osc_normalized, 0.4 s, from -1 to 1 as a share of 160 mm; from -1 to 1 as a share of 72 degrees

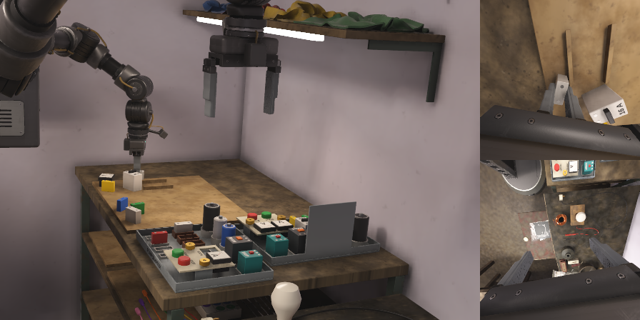R 460 -477 448, 0 0 -100, 97 26 0, 110. L 445 531 45, 0 0 -100, -23 -97 0, 19. Camera 128 -1478 628, 31 92 -25, 95 -30 7

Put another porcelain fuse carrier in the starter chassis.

[0.000, 0.000, 0.000, 0.000, 0.000, 0.000, -1.00, -0.002, -0.007, 0.136, 0.000, 0.000, 0.000, 0.85]
